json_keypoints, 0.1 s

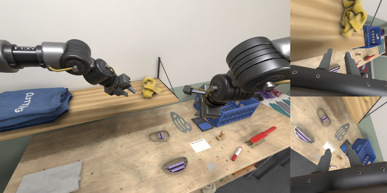R 536 -172 587, 57 4 -82, 82 -2 57, 41. L 626 135 589, 55 -39 -74, 3 -88 48, 34. Base. Head 6 34. Camera 138 9 908, 82 8 -57, 10 -100 0
{"right": {"points": [467.4, -177.1, 685.4, 511.3, -171.5, 569.8, 560.9, -172.5, 604.4]}, "left": {"points": [560.7, 181.4, 677.5, 627.1, 111.2, 601.5, 625.6, 158.2, 575.7]}, "base": [0.0, 0.0, 0.000], "head": [0.098, 0.602]}

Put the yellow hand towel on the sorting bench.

{"right": {"points": [467.6, -177.3, 685.2, 511.4, -171.7, 569.6, 561.0, -172.7, 604.2]}, "left": {"points": [575.1, 186.5, 671.9, 634.8, 109.1, 597.4, 642.4, 156.5, 573.6]}, "base": [0.1, 0.0, 0.000]}
